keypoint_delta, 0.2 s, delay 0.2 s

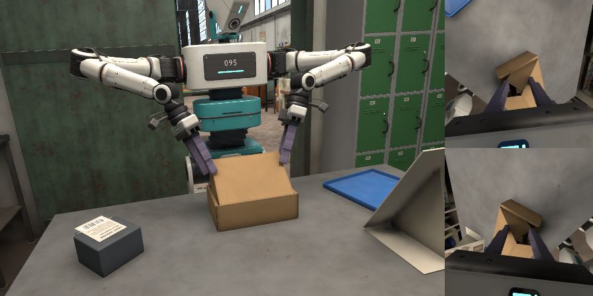R -60 310 843, 42 89 -16, -40 34 85, 55. L 170 310 894, -32 89 -32, 0 -34 -94, 55. Base. Camera 460, -2 28 96, 100 6 0

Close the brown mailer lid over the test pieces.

R500499500501506516493500504 L500499500493506513505501505 B500500500
